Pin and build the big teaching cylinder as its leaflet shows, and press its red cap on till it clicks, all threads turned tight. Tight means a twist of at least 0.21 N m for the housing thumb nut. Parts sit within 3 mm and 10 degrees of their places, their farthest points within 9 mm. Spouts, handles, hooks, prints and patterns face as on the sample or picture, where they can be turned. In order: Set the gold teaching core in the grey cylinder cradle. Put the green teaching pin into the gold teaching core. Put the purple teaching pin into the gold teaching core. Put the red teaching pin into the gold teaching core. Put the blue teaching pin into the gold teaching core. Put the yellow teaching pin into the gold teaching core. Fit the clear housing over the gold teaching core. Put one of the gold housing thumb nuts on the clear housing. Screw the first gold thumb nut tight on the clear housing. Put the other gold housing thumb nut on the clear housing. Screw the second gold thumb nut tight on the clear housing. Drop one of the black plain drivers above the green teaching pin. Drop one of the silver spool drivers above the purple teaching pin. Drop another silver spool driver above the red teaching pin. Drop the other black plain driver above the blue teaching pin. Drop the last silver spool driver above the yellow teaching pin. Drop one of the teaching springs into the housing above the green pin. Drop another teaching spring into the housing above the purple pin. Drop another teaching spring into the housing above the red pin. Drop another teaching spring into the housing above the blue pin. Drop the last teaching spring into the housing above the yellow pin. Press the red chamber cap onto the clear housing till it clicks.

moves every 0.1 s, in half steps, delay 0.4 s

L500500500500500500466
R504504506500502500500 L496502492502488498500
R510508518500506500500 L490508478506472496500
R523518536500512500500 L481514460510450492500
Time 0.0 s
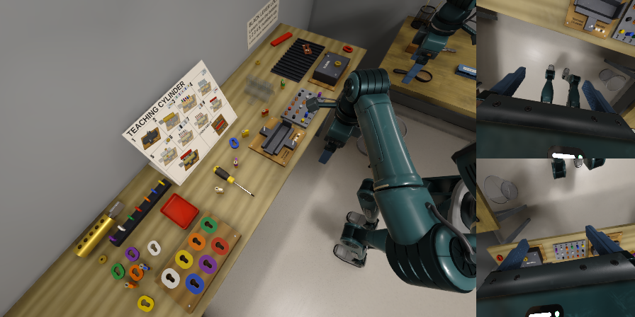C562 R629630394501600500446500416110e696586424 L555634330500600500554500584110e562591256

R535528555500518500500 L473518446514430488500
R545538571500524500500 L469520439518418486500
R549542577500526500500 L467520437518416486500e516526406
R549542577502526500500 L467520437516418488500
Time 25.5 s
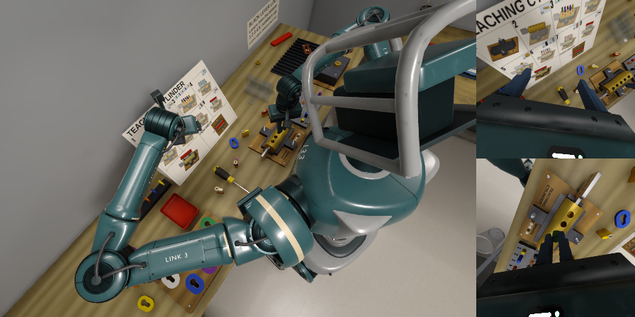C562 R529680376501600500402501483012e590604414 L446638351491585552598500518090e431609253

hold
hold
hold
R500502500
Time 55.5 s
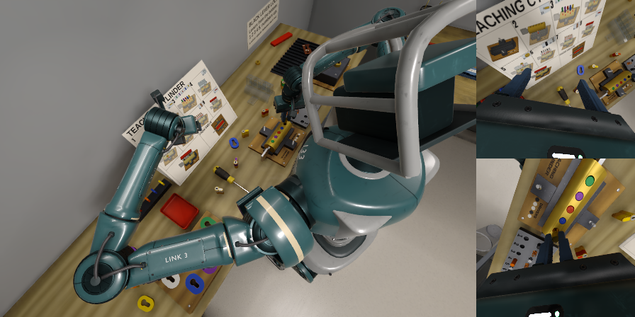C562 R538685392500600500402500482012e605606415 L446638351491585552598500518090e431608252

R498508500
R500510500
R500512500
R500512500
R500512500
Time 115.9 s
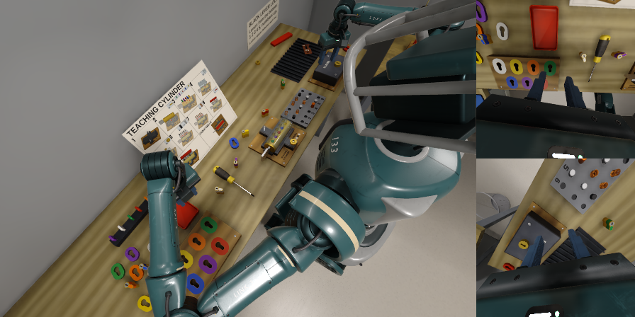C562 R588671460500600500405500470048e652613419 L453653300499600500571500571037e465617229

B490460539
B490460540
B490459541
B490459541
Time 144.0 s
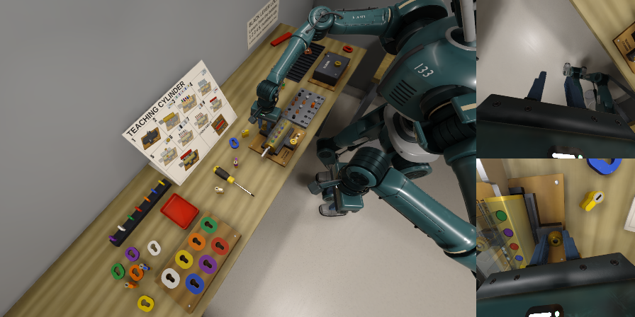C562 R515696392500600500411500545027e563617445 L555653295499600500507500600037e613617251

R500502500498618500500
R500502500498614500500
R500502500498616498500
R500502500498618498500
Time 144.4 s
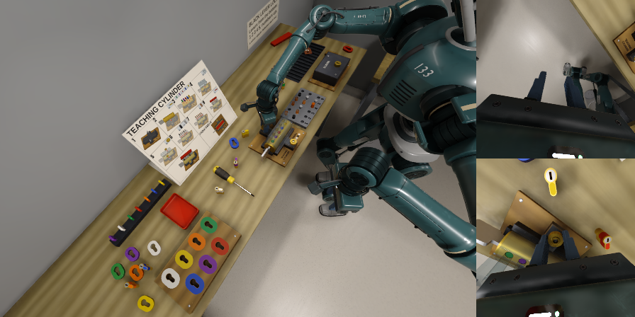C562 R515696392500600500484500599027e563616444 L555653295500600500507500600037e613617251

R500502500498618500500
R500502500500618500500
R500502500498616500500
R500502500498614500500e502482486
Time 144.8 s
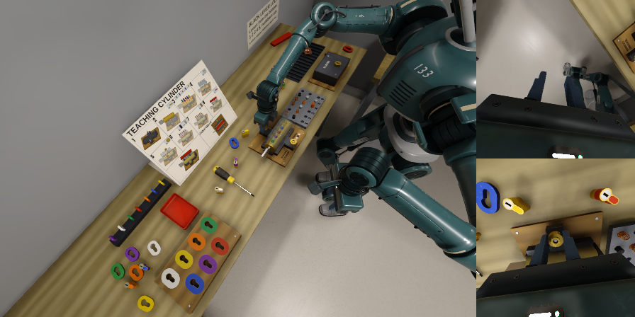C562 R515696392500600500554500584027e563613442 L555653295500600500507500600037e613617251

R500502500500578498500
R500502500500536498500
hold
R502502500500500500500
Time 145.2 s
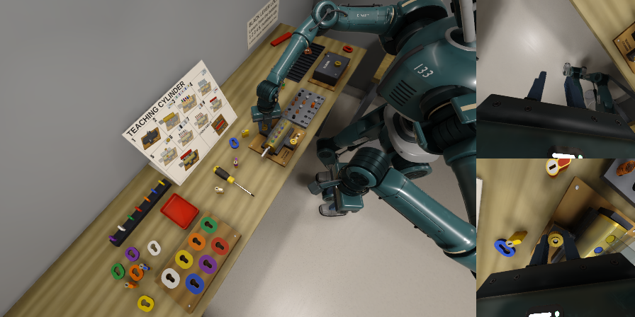C562 R515696392500600500600500505027e564611441 L555653295499600500507500600037e613617252

hold
hold
R500502500500498500510
R500502500500498500508
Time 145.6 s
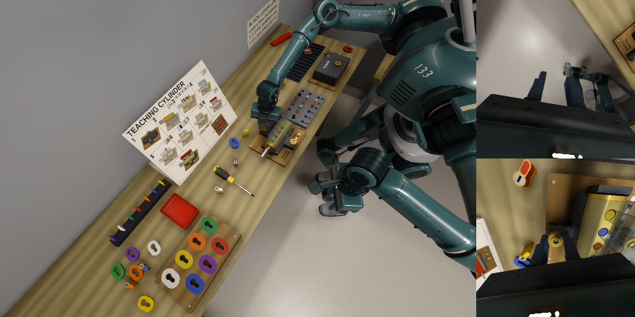C562 R515696392500600500595500469027e564609439 L555653295500600500507500600037e613617252

hold
hold
R500500500500496500500
R500500500500462500500
R500500500500418500500
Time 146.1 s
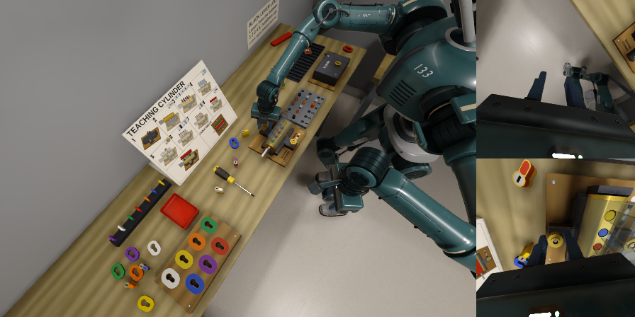C562 R515697392500600500595500470037e564609439 L555653295500600500507500600037e612617252

R500500500500392502500
R500500500500386502500
R500500500500384502500
R500500500502384500500
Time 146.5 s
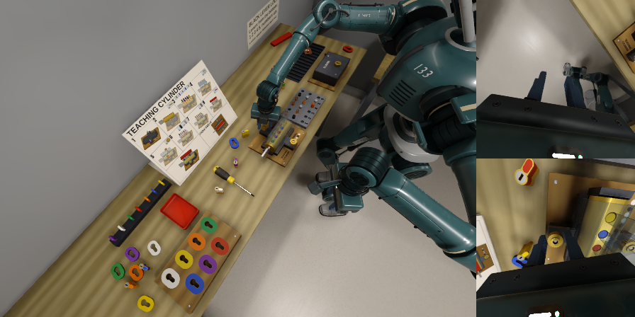C562 R515697392500600500596500473035e564609439 L555653295500600500507500600037e612617252

R498500500502384502500
R500500500500384502500
R500500500500384500500
R500500500500384500500
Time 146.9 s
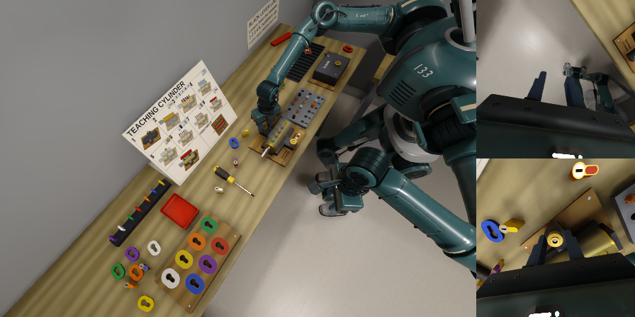C562 R515697392500600500588500548035e564612442 L555653295500600500507500600037e612617252

R500500500500384502500
R500500500500384502500
R500500500502384502500e500502500
R500500500502384502500
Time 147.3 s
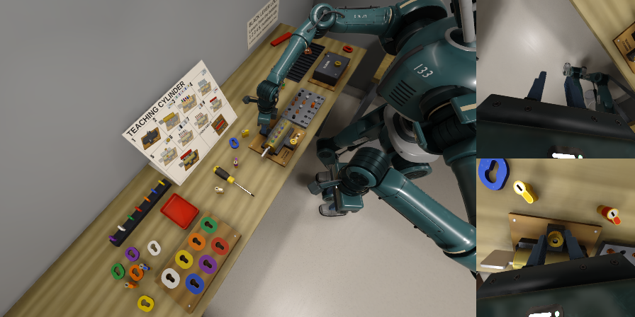C562 R515697392500600500513500599035e563615443 L555653295500600500507500600037e612617251

R500500500500384500500
R500500500500384500500
R498500500500382502500
R500500498500384502500
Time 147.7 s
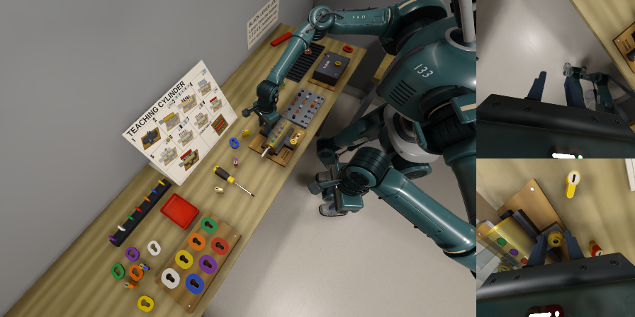C562 R515697392500600500435500576035e563617444 L555653295500600500507500600037e613617252

R500500500502386502500
R500500500502384500500
R500500502502382500500
R500500500500384500500
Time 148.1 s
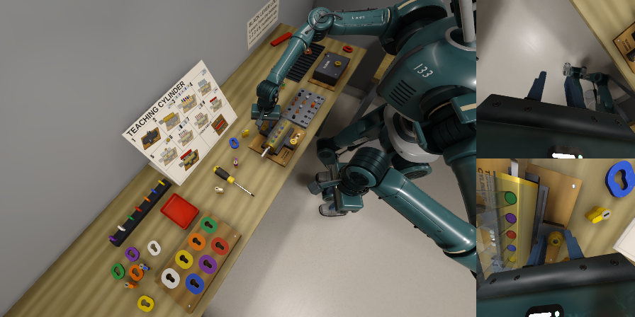C562 R515697392500600500400500502035e563619445 L555653295500600500507500600037e613617252

R500500500500382502500e498500502
R500500500500384502500
R500500500502384502500
R500500500502388500500
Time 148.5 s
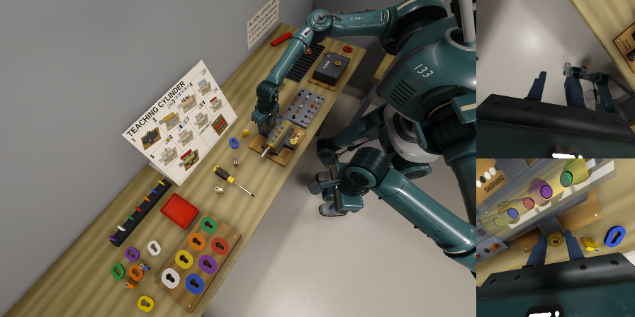C562 R515697392500600500430500428035e563621446 L555653295500600500507500600037e613617251

R500500500500422500500
R500500500500466500500
R500500500500492500500
R500500500500500500465
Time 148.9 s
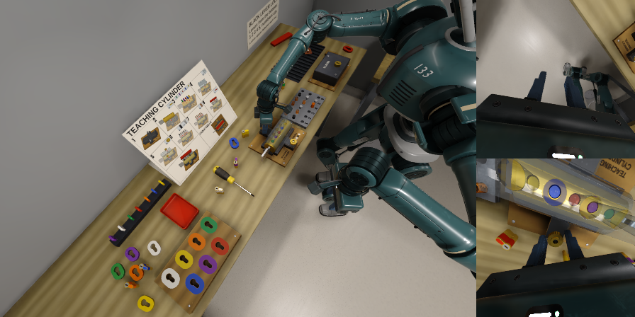C562 R515696392499600500507500400035e563621446 L555653295500600500507500600037e613617251

hold
hold
hold
R500500500500502500500
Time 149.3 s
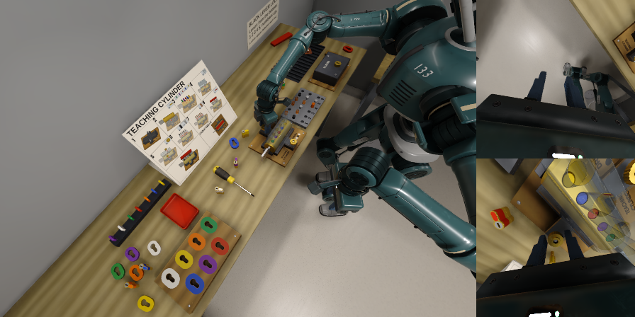C562 R515696392500600500542500409035e563622446 L555653295500600500507500600037e613617252

R500500500500538500500
R500500500500582500500
R500502500500608498500
R500502500500614498500
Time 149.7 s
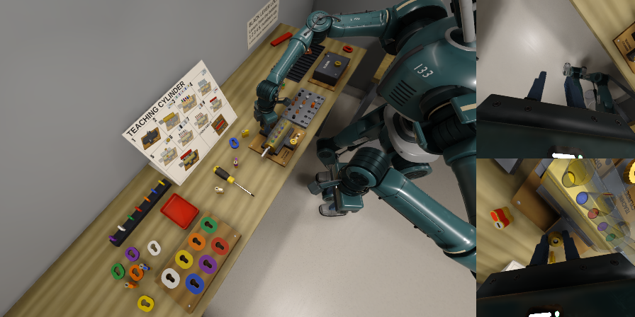C562 R515696392500600500541500409026e563622446 L555653295500600500507500600037e613617252

R500502500498618498500e498490498
R500502500498618500500
R500502500498616500500
R500502500498616500500
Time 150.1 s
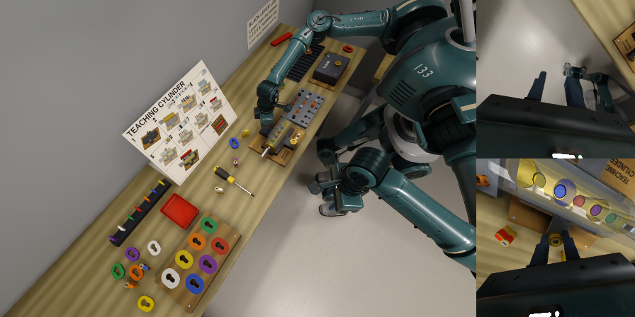C562 R515696392500600500495500400026e563622446 L555653295500600500507500600037e613617252

R500502500498616498500
R500502500498616498500
R500502500500616498500
R500502500500618498500
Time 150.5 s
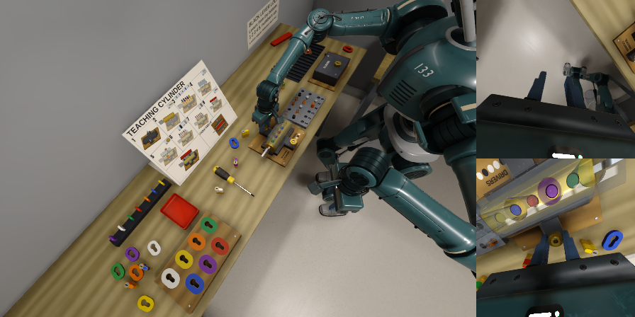C562 R515697392500600500422500438026e563620445 L555653295500600500507500600037e613617251

R500502500500618498500e502486494
R500502500498618498500
R500502500498618498500
R500502500498618498500
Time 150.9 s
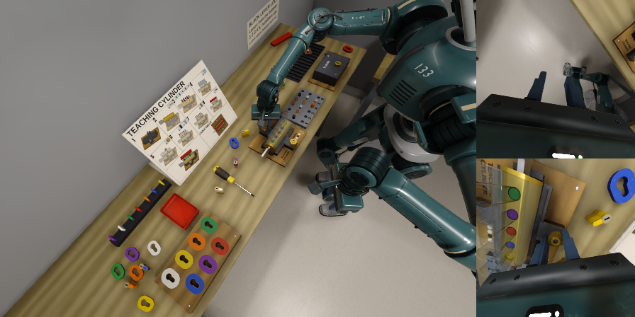C562 R515697392500600500401500515026e563619445 L555653295500600500507500600037e613617251

R500502500498616498500
R500502500498616498500
R500502500498616498500
R500502500498616498500
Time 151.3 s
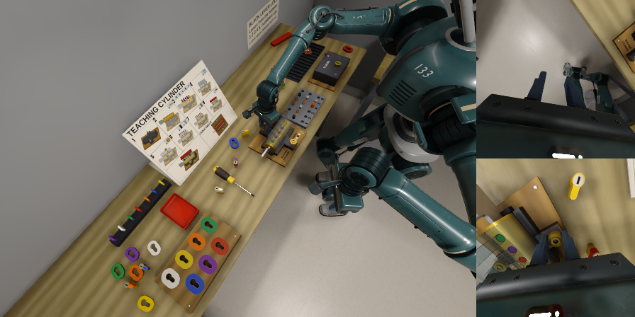C562 R515697392500600500446500584026e563616444 L555653295500600500507500600037e613617251

R500502500498616500500
R500502500500616500500
R500502500500616500500e502484488
R500502500498616498500
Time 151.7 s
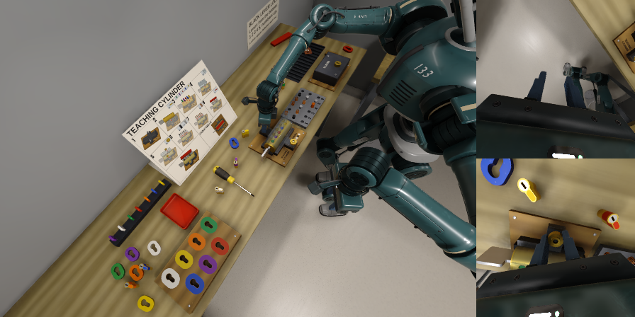C562 R515697392500600500526500596026e563615443 L555653295499600500507500600037e613617252

R500502500498618500500
R500502500500614500500
R500502500500578500500
R500502500500534500500
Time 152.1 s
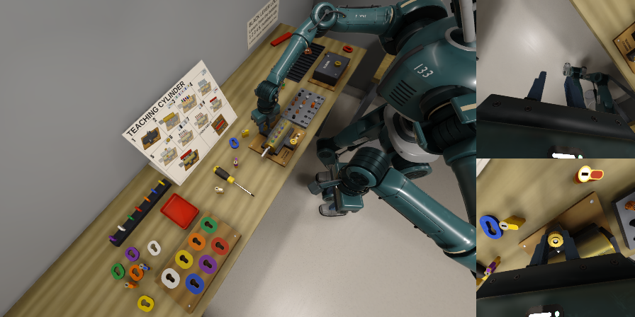C562 R515697392500600500589500545026e563612441 L555653295500600500507500600037e612617251

hold
hold
R500502500500498500510
R500502500500498500509
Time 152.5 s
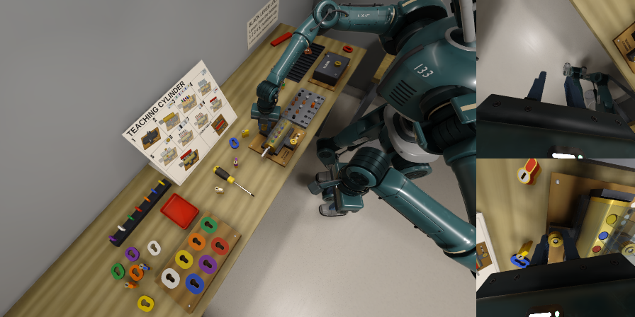C562 R515697392500600500596500473026e564610439 L555653295500600500507500600037e613617252

hold
hold
R502502498500496500500
R502502498500462500500
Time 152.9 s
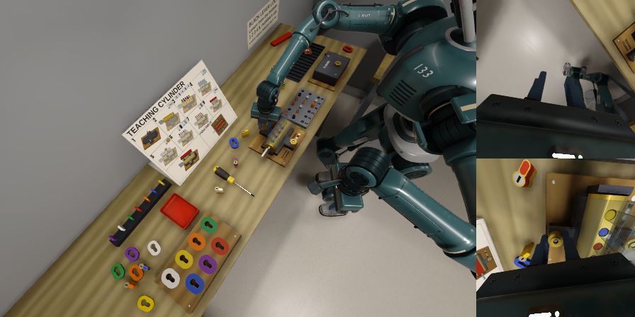C562 R515697392500600500595500469027e564610439 L555653295500600500507500600037e613617252

R502502498500420500500
R500502502500396500500
R500502504500388502500
R498502502500390502500
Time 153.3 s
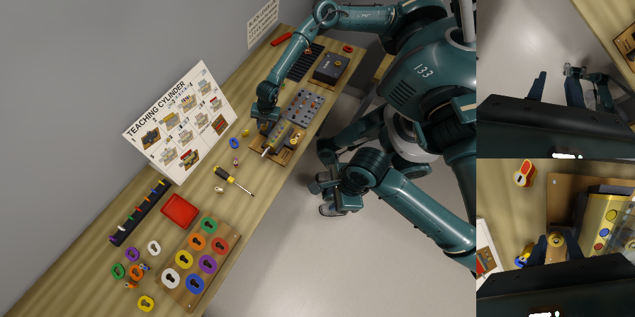C562 R515697392500600500595501470035e564610439 L555653295500600500507500600037e612617251

R498502502502390502500
R496502504502390502500
R498502502500388502500
R498502502500390502500e500504506
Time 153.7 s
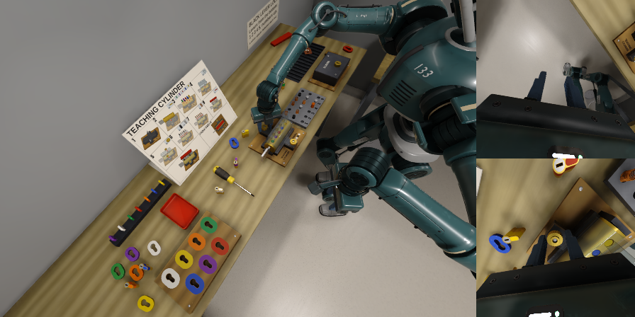C562 R516697391500600500594500534035e564612441 L555653295500600500507500600037e613617251

R498502500500390502500
R496502500500390502500
R496502500500388502500
R498502500500390502500
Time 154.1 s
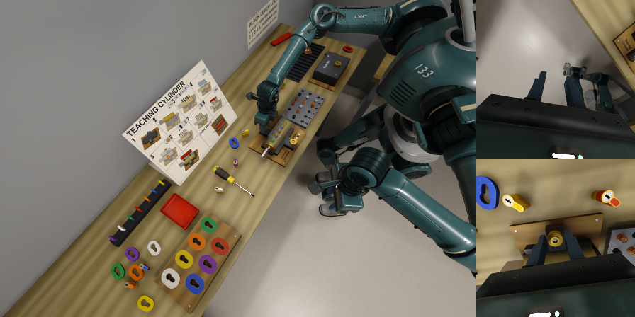C562 R516697392500600500550500587035e563615443 L555653295499600500507500600037e613617252

R498502500500390502500
R498502500500388500500
R498502498500388500500
R500502500502388502500
